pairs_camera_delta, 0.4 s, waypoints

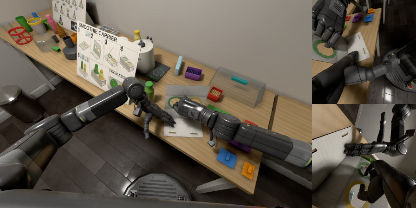R 131 -8 635, 2 -48 88, -100 -2 1, 17, tips 16 25 107, 17 67 109, 6 45 63, -10 43 56, -22 42 51. L -24 103 654, -22 74 64, -97 -9 -23, 96, tips 112 -17 71, 27 -145 95, 8 -159 94, -15 -150 91, -23 -33 62. Base. Camera 607, 0 -57 -82

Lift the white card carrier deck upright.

R: position x=-1 y=+10 z=-9 rotation rx=+6.1 ry=+0.1 rz=+0.1 grip=-15 thumb thumb_x=+1 thumb_y=+9 thumb_z=-4 index index_x=+2 index_y=-11 index_z=-5 middle middle_x=+0 middle_y=+0 middle_z=+0 ring ring_x=+0 ring_y=+0 ring_z=+0 little little_x=+1 little_y=+0 little_z=+0 | L: position x=-4 y=+6 z=+5 rotation rx=-1.2 ry=-3.3 rz=+1.9 thumb thumb_x=+0 thumb_y=+0 thumb_z=+0 index index_x=+0 index_y=+1 index_z=+1 middle middle_x=-4 middle_y=+6 middle_z=+8 ring ring_x=-3 ring_y=+5 ring_z=+6 little little_x=+0 little_y=+0 little_z=+1
